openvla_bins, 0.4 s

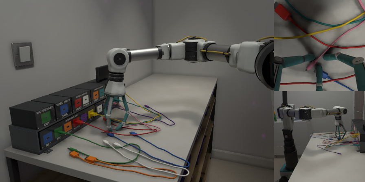R -101 156 917, -9 98 19, 71 20 -68, 24, tips 0 -19 199, 15 9 198, -16 9 199. Base. Camera 393, -1 -97 -25

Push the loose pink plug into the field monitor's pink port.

128 130 129 128 128 128 24 128 132 128 126 127 128 132 126 128 128 128 128
